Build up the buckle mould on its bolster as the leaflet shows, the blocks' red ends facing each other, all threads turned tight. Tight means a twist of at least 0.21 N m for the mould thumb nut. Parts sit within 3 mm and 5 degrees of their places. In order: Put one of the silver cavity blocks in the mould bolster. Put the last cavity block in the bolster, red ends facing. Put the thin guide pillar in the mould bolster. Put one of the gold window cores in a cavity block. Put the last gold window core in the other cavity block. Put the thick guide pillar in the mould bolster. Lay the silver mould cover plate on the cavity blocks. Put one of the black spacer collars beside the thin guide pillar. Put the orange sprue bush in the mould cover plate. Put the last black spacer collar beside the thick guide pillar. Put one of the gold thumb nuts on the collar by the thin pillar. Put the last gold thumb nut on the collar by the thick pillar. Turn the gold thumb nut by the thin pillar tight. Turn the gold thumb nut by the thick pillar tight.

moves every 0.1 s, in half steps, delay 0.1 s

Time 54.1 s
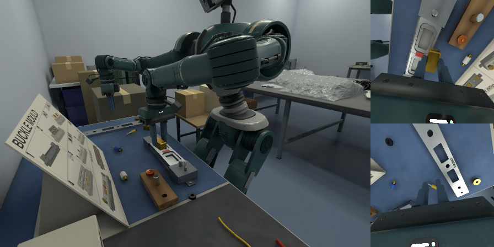C521 R412565470500600500482500598019e440520539 L479574399499600500421499439027e524505341

L526536494501516497500e516512491
L507512497e504500498
hold
hold
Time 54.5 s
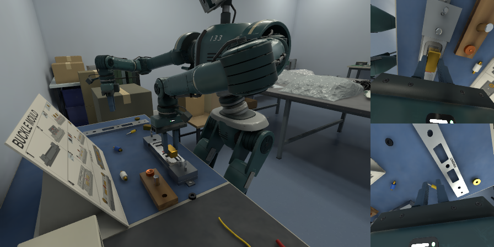C521 R412565470500600500482500598019e440520539 L486580398500600500414501449027e529507338

L502508504500502500500
L502514506
L502516504
L501514502
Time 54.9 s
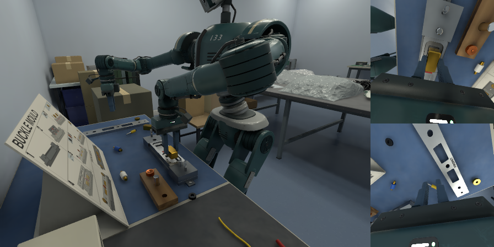C521 R412566470500600500482500598019e440520539 L486582398500600500414500450027e528508339

L500512500
L500508500
L501504502
hold
